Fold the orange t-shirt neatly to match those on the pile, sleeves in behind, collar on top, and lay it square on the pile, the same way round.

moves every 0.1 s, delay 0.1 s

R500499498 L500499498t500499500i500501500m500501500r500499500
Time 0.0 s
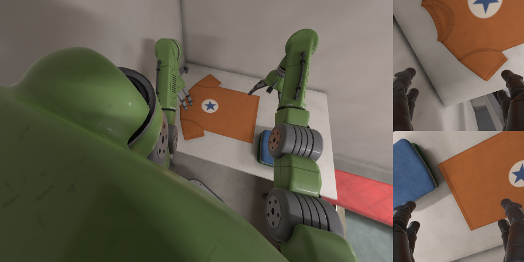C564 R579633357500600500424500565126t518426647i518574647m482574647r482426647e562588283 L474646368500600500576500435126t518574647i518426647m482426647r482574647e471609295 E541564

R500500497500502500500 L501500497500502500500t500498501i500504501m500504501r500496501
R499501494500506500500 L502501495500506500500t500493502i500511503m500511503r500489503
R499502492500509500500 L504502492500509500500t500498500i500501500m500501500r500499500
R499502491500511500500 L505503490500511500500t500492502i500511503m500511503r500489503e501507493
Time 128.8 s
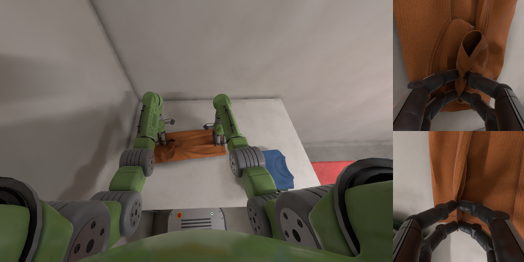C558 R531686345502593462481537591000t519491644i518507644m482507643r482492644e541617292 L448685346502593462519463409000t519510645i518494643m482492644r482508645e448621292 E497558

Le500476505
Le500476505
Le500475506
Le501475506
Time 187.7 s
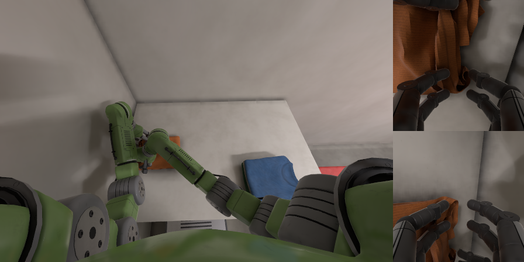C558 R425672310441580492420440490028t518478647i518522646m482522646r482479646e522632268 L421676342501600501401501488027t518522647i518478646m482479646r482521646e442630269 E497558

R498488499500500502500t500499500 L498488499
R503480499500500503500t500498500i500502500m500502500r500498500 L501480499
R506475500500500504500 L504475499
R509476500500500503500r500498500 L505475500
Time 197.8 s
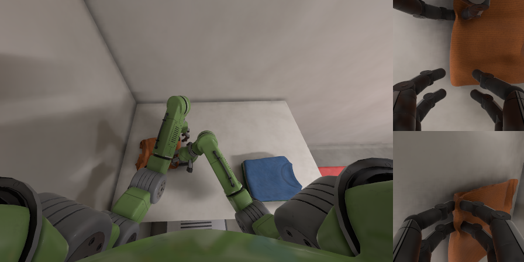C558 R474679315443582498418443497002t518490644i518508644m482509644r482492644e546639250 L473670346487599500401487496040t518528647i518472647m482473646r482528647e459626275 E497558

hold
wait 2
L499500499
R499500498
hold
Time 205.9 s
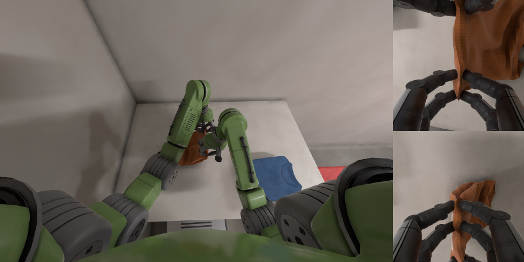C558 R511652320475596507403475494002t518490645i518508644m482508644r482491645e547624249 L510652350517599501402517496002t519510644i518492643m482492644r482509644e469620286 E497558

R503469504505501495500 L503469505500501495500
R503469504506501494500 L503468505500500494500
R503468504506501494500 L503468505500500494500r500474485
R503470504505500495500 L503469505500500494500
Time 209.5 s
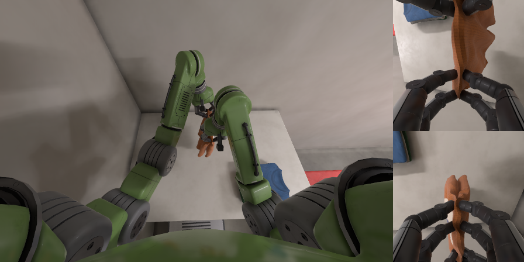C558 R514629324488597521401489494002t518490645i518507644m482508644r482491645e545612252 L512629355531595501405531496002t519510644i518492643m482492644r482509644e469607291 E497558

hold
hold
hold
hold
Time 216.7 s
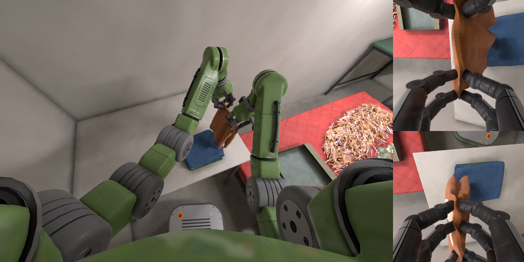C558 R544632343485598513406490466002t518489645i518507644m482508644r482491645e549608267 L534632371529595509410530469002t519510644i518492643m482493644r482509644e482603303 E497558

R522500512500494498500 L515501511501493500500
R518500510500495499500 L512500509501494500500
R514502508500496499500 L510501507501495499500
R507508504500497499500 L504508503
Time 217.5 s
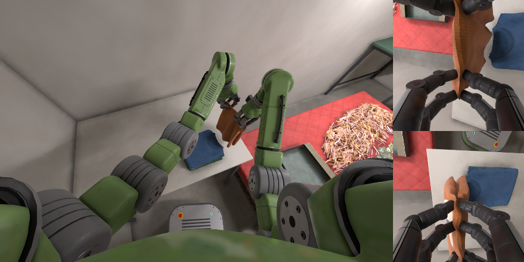C558 R551639347486598510410491458002t518490645i518507644m482508644r482491645e550610272 L538639375528595513413531461002t519510644i518492643m482493644r482509644e484604303 E497558

R487509493499500499500 L487509493
R484508492499500498500 L484508492500500499500
R480506490499500497500 L480506490
R477505489499500497500 L477505489501500498500
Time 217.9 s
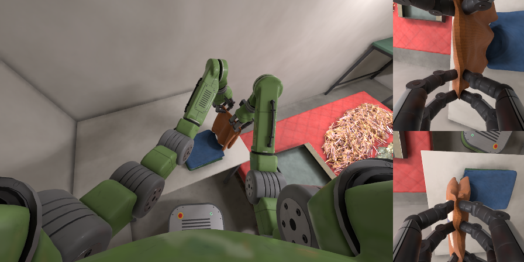C558 R545643344488599508409493458002t518489645i518507644m482508644r482491645e548613269 L532643372529595513414532461002t519510644i518492643m482493644r482509644e480610300 E497558

R477505489499501497500 L477505489501500498500
R479507490499501497500 L479507490501500498500
R481508491499500497500 L481508491
R483509492 L483509492500500499500
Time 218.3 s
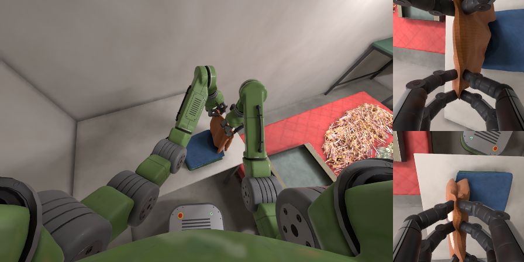C558 R537646341493600507409497459002t518489645i518507644m482508644r482491645e546615266 L524646369532594515415535462002t519510644i518492643m482493644r482509644e474618295 E497558

R483508492500500498500e496503495 L484510492500500498500
R483509492500500497500e496502495 L483509492
R484508492500500497500 L484508492500500499500
R489505494 L489504494
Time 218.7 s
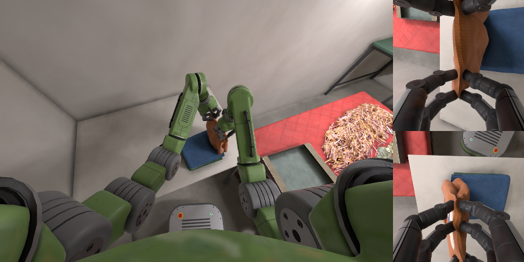C558 R530650338497600506409500459002t518489645i518507644m482508644r482491645e544616263 L517650366534593515415537462002t519510644i518492643m482493644r482509644e469623291 E497558

hold
hold
L501500500500500500500
hold
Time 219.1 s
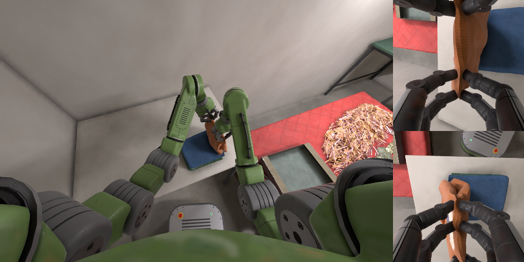C558 R529650337497600506409500459002t518489645i518507644m482508644r482491645e544617263 L516650365534593515415537462002t519510644i518492643m482493644r482509644e469624291 E497558

hold
L499499498
hold
hold
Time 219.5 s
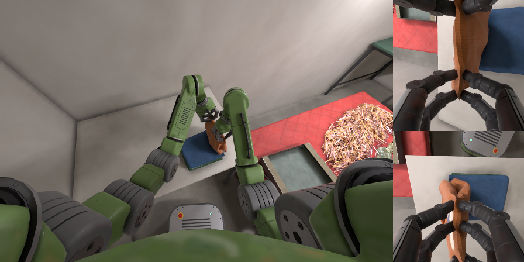C558 R529650337497600506409500459002t518489645i518507644m482508644r482491645e544617263 L517650365534593515415537462002t519510644i518492643m482493644r482509644e469624291 E497558

R499498498
hold
hold
hold
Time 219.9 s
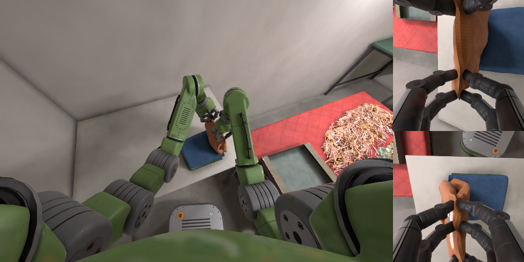C558 R529650337497600506409500459002t518489645i518507644m482508644r482491645e544617263 L517650365534593515415537462002t519510644i518492643m482493644r482509644e469624291 E497558

hold
hold
R493507496499500499500 L492506496
R485514492498500499500 L485513493
R481517491498500499500e497503497 L481517491
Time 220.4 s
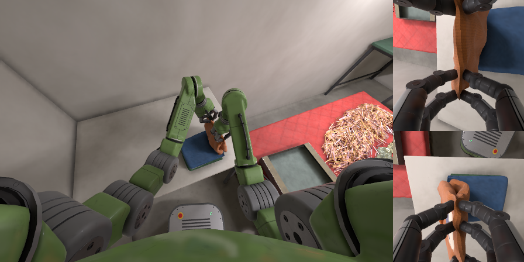C558 R526653336498600505409500459002t518489645i518507644m482508644r482491645e544618262 L513653364534593515415537462002t519510644i518492643m482493644r482509644e467626288 E497558

R481516491498500499500t500520489e497502498 L481516491
R481516491498500499500e497503498 L481517490
R482517491498500499500 L482517491
R482517491498500499500 L482516492
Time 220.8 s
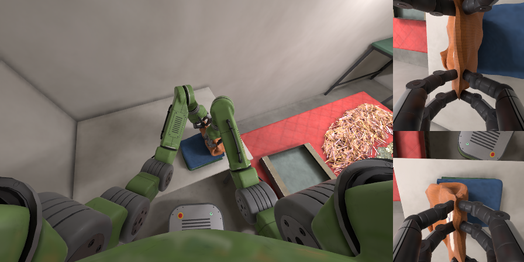C558 R519660333500600502409500459002t518489645i518507644m482508644r482491645e543619261 L506660361534593515415537462002t519510644i518492644m482493644r482509644e463631283 E497558

R482516491 L483517491i500526485
R482516491499500500500 L482517491
R483516491 L482516491
R482516491 L482516491
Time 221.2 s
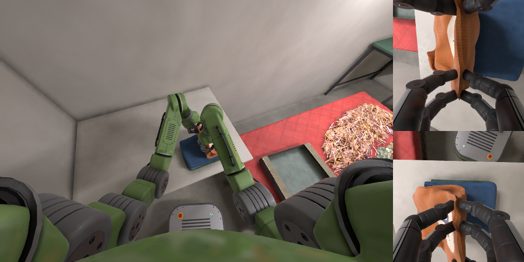C558 R512667330500600500409500459002t518489645i518507644m482508644r482491645e542621261 L500667358534593515415537462002t519510644i518492644m482493644r482509644e460634279 E497558

R483516491 L482516491
R483516491 L483517491
R482516491 L482517491
R482516492 L482516492
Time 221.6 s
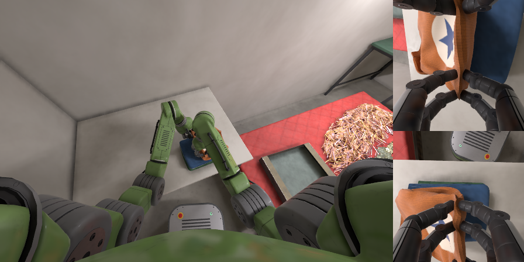C558 R505674326500600500409500459002t518489645i518507644m482508644r482491645e541623260 L492674355534593515415537462002t519510644i518492644m482493644r482509644e456637273 E497558

R483516491 L483516492
R486513492 L486513493
R489510494 L489511493
R489511494 L489510494
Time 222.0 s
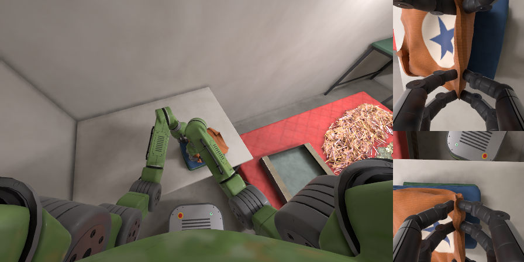C558 R498680323501600500409500459002t518489645i518507644m482508644r482491645e540626259 L485681351534593515415537462002t519510644i518492643m482493644r482509644e453640268 E497558

R487512493 L488512493
R487513493 L486513493
R487512494 L487513494
R489512494 L488512494
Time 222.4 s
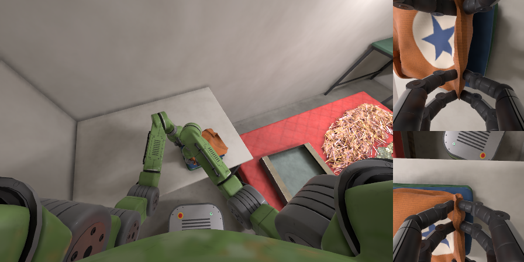C558 R493685321500600500409500459002t518489645i518507644m482508644r482491645e539627259 L481685349534593515415537462002t519510644i518492644m482493644r482509644e452641265 E497558

R491509495 L491509494
R494505496 L495505496
hold
hold
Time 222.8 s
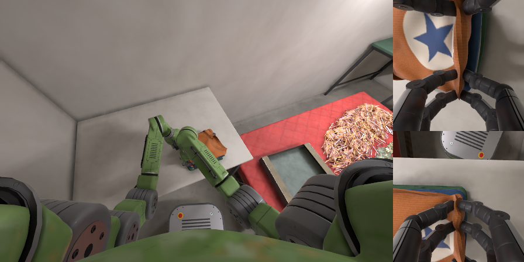C558 R490689320500600500409500459002t518489645i518507644m482508644r482491645e538628260 L477689348534593515415537462002t519510644i518492644m482493644r482509644e451642262 E497558

hold
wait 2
R501500500
hold
R501500499
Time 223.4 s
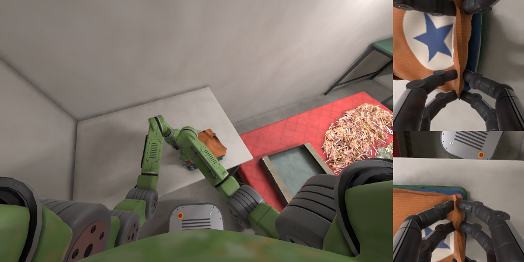C558 R490689320500600500409500459002t518489645i518507644m482508644r482491645e538628259 L477689348534593515415537462002t519510644i518492644m482493644r482509644e451642262 E497558

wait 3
R499501499 L499500499
R497502499 L497501499
R496503499 L496503499
R495503499 L496503499
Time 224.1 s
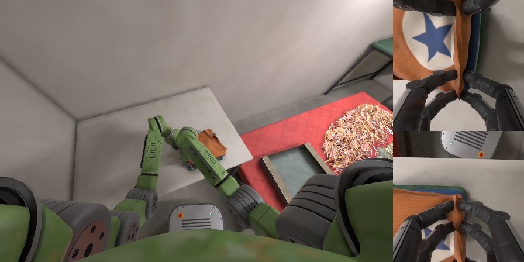C558 R489690320500600500409500459002t518489645i518507644m482508644r482491645e537628260 L476690348534593515415537462002t519510644i518492644m482493644r482509644e450642262 E497558

R495502499 L496503499
R496502499 L496502499
L497501499
hold
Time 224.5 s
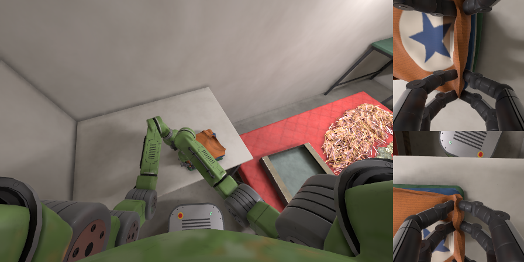C558 R488691320500600500409500459002t518489645i518507644m482508644r482491645e537629260 L475691348534593515415537462002t519510644i518492644m482493644r482509644e450642262 E497558

R500500499
hold
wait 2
R499500499
Rt500514493i500482491m500480490r500521489
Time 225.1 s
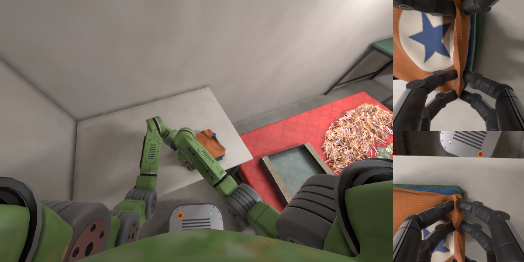C558 R487691320500600500409500459002t518489645i518507644m482508644r482491645e537629260 L475691348534593515415537462002t519510644i518492644m482493644r482509644e450642262 E497558

R497500497t500502499i500498499m500497499r500504498
R494500496t500495501i500508502m500507502r500494501
R493500495t500490502i500514503m500513502r500488502
R493500495t500493502i500510503m500509502r500492502
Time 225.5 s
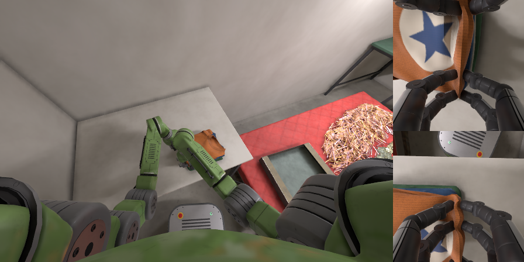C558 R485691319500600500409500459013t518485646i518514645m482514646r482485646e536629261 L475691348534593515415537462002t519510644i518492644m482493644r482509644e450642262 E497558

R494499496t500490501i500511501m500511501r500488501
R494498496t500497500i500503500m500503500r500493500
R496492497500500501500t500497500i500504500m500504500r500491500
R499485497499500502500i500502500
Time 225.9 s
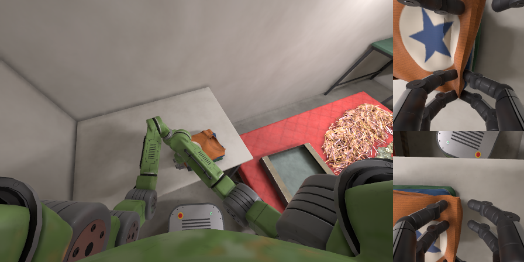C558 R483690317500600500409500459029t518477647i518522647m482522647r482475647e535628261 L475691348534593515415537462002t519510644i518492644m482493644r482509644e450642262 E497558

R500480497499500503500t500499500r500499500
R502480498499500502500t500498500i500502500m500502500
R511477504499500503500r500503500
R521475510498500504500t500498500i500502500m500502500r500501500
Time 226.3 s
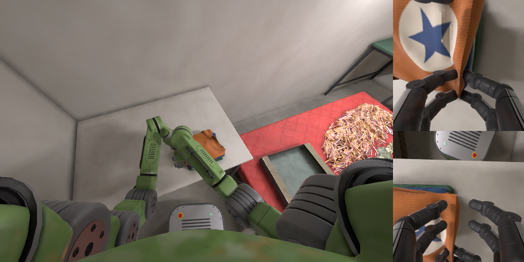C558 R485681318496600499409496459033t518475647i518524647m482524647r482474647e537626260 L475691348534593515415537462002t519510644i518492644m482493644r482509644e450642262 E497558

R526473514497500504500
R526475515498500504500t500498500i500502500m500502500r500499500
R528483519
R530491524500500499500i500502500m500502500r500499500
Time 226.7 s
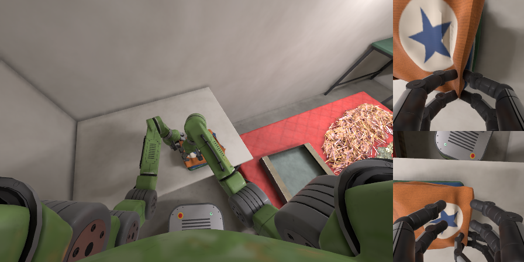C558 R495671324490599496409489459037t518473647i518526647m482526647r482474647e540622261 L475691348534593515415537462002t519510644i518492644m482493644r482509644e450642262 E497558

R532495527r500499500
R532495527501500498500t500499500r500498500
R532495527501500498500
R530496526501500497500r500499500e501501518
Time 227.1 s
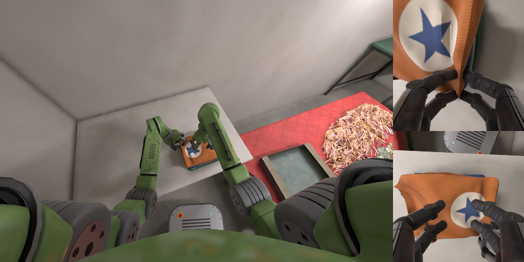C558 R509670336492600496409491459039t518473647i518528647m482527647r482472647e540621267 L475691348534593515415537462002t519510644i518492644m482493644r482509644e450642262 E497558

R522498523 Le500500500
R514501520501500498500
R510501522502500497500
R512503525502500497500
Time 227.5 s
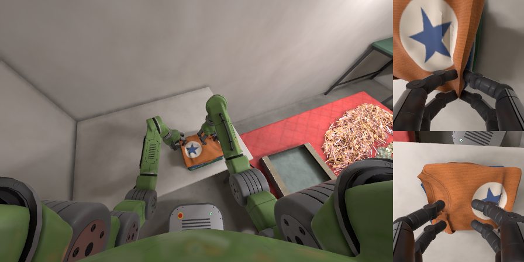C558 R516670346495600497409494459039t518472647i518528647m482527647r482472647e540621275 L475691348534593515415537462002t519510644i518492644m482493644r482509644e450642262 E497558

R513502527502500497500
R513503526502500497500
R511503523502500497500
R509501519502500498500
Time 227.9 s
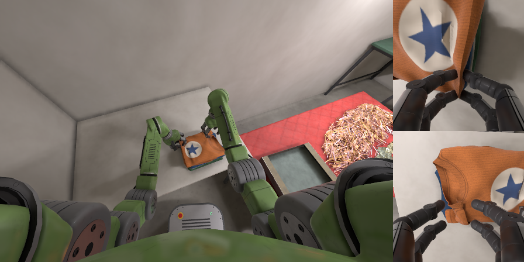C558 R521671357499600498409499459039t518472647i518528647m482527647r482472647e539620283 L475691348534593515415537462002t519510644i518492644m482493644r482509644e450642262 E497558

R505500510
hold
R500499499
hold
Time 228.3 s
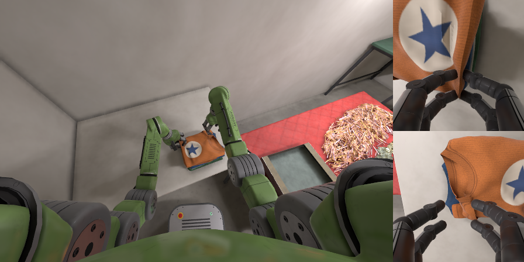C558 R523671360500600500409500459039t518472647i518528647m482527647r482472647e539619285 L475691347534593515415537462002t519510644i518492644m482493644r482509644e450642261 E497558

hold
Re500503500
R500499499
Re500506502 L500499499e500505501
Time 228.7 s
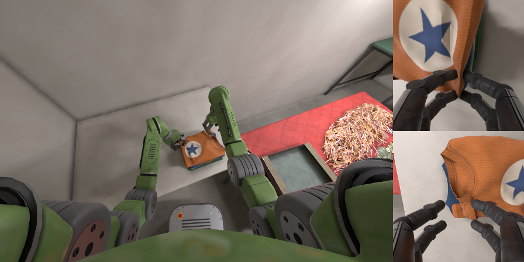C558 R523671360500600500409500459039t518472647i518528647m482527647r482472647e539619285 L475690348534593515415537462002t519510644i518492644m482493644r482509644e450642262 E497558

Re499507502 Le500508502
Re499509503 Le500512502
Re499508503 Le500513503
Re499507504 Le501513504
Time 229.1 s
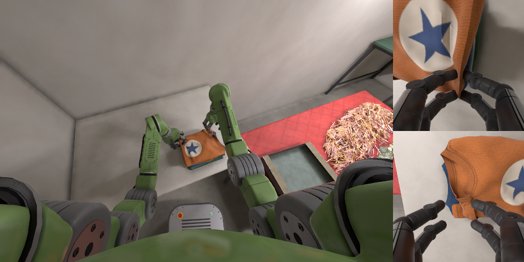C558 R523666360500600500409500459039t518472647i518528647m482527647r482472647e539618286 L475685348534593515415537462002t519510644i518492644m482493644r482509644e450642262 E497558

Re499507503 Le501513504
R500498499e499506503 Le501512504
Re499506503 Le501511504
Re499505503 Le501509504
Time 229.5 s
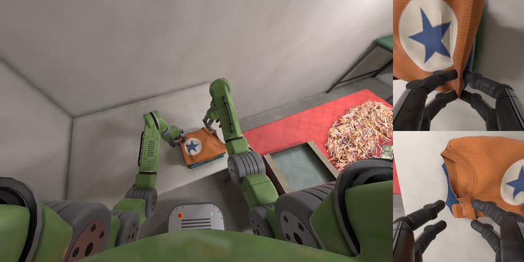C558 R523661360500600500409500459039t518472647i518528647m482527647r482472647e539616286 L475680347534593515415537462002t519510644i518492644m482493644r482509644e450641263 E497558

Re499504503 Le501508504
Re499503503 Le501507504
Re499503502 L500499499e501507503
Re499503502 Le500506503
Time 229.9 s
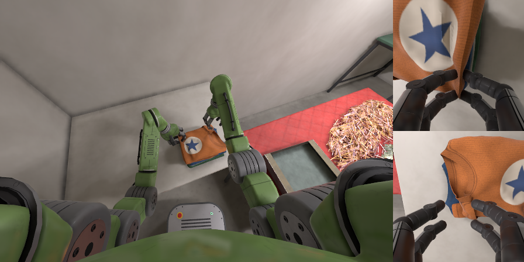C558 R523657360500600500409500459039t518472647i518528647m482527647r482472647e539614287 L475676348534593515415537462002t519510644i518492644m482493644r482509644e450641264 E497558

Re499502502 Le500505503
Re499502502 Le500504503
Re499502502 Le500504502
R500500499e499502502 Le500503502
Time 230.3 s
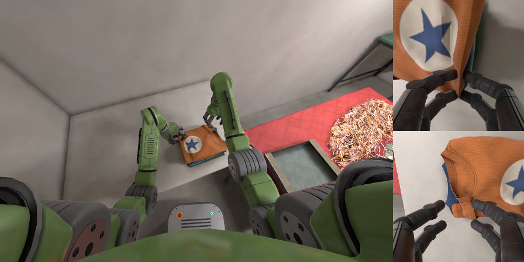C558 R523654360500600500409500459039t518472647i518528647m482527647r482472647e539612287 L475674348534593515415537462002t519510644i518492644m482493644r482509644e450641265 E497558

Re499501502 Le500503502
Re499501502 Le500503502
Re499501502 Le500503502
Re499501502 Le500502502
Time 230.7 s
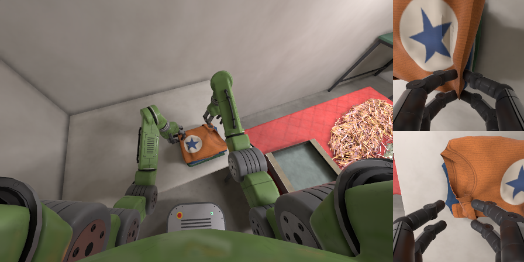C558 R523653360500600500409500459039t518472647i518528647m482527647r482472647e539612288 L475672347534593515415537462002t519510644i518492644m482493644r482509644e450641266 E497558

Le500506503
hold
hold
hold
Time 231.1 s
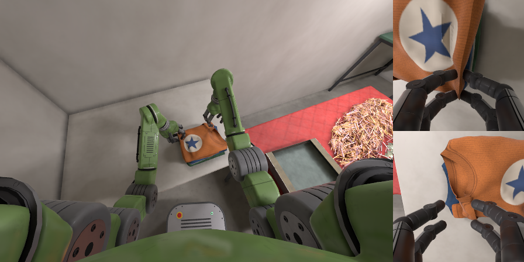C558 R523651360500600500409500459039t518472647i518528647m482527647r482472647e539611288 L475670347534593515415537462002t519510644i518492644m482493644r482509644e450640266 E497558

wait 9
R500499499
hold
hold
R500501500498499503500r500501500
R501502501496497506500t500501500i500499500m500499500
